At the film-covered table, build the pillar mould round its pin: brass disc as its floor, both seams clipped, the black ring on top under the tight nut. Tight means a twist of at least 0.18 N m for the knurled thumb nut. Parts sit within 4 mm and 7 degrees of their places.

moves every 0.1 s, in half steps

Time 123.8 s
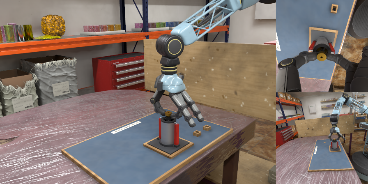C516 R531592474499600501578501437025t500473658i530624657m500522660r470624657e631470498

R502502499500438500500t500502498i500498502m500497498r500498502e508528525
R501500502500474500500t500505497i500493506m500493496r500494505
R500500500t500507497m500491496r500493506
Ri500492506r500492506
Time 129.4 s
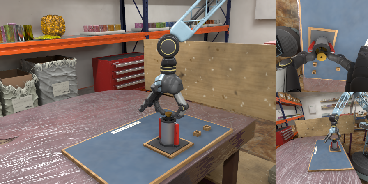C516 R531592475501600500423501564033t500470658i530622660m500527660r470625657e617447461

R500500500498404501500i500503497
R498500501500402500500i500502498e515518546
R497502499500402500500
R500500500500404500500i500504496
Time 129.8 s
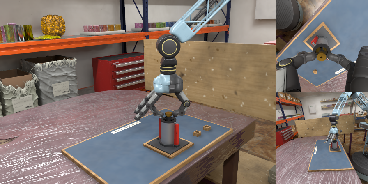C516 R531592475501600500400501495033t500470658i530622659m500527660r470625657e620451470

R499500498500404500500
R498500496499404498500e514526544
R499500498499404498500i500504496
R500500500500404500500
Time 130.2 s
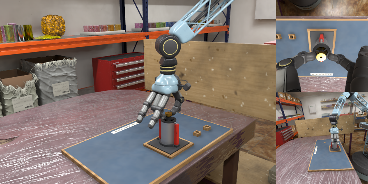C516 R530592475501600500429501430033t500470658i530622660m500527660r470625657e624456479

R499500498500404500500
R501502497500406500500e516528543
R502502499500408500500
R502500499500408500500
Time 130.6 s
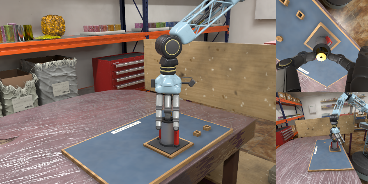C516 R531592475500600501492501400033t500470658i530622660m500527660r470625657e627461488

R501500497500408500500t500503500i500503497m500497500
R501500497500408500500t500505500m500495500e514534539
R502500499500410500500m500495500
R502500499500412500500t500499500m500495500
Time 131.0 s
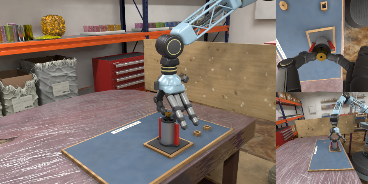C516 R531592475500600501558501418026t500473658i530621660m500523660r470625657e630468496

R501500497500412500500m500495500
R502500499500420500500m500495500e511534530
R501500502500450500500t500501499m500498499
Rt500504498i500501499m500495497r500496504
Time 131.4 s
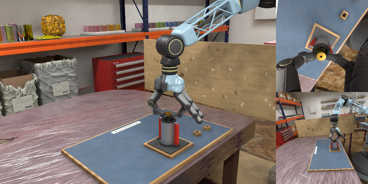C516 R531592474499600500592501461025t500472658i530621660m500520661r470625657e632474501

R500500500t500507498i500497502m500491495r500493506
Rt500507498i500494505m500490495r500493506
R500500500500506500500t500507498i500493505m500489495r500492506
R498500501500536500500i500495503r500492506
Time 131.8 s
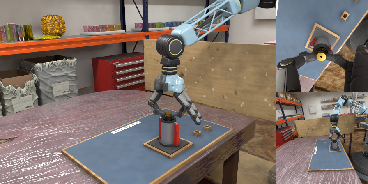C516 R531592474499600501592501460022t500474657i530613667m500519660r470617663e632474501

R498500501500570500500i500496503r500492506
R498498501500586500500i500493504r500492505e490472472
R498498501500590500500r500492505
R499500503500590500500i500496502r500492505
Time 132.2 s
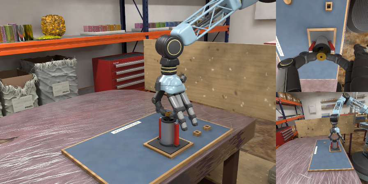C516 R531592474500600501554501416022t500474657i530605672m500520660r470607670e630468495

R499500503500590500500i500495502r500492504
R501500502500592500500i500494503
R501500502500594500500e488472466
R501500502500594500500i500494503r500495502
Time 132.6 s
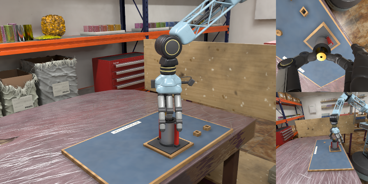C516 R530592475500600501488501401022t500474657i530599674m500519660r470599674e626461487

R501500502498594501500
R503500501500594500500
R503500501500594500500
R503500501500594500500e487478464
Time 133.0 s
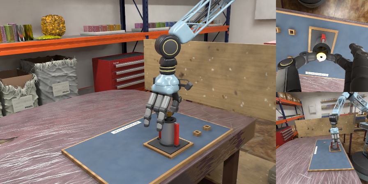C516 R530592475501600500426501433022t500475657i530595676m500520660r470595676e623455479

R504500500500594500500
R504500500500596500500
R504500498500598500500
R504500498500598500500
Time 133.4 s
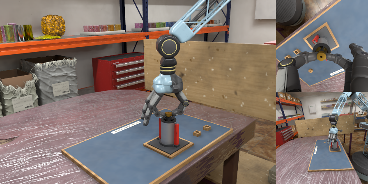C516 R531592476501600500400501499022t500475657i530595676m500520660r470595676e620451470

R504500498500598500500e486484462
R503500497500598500500
R503500497500596500500
R503500497500596500500
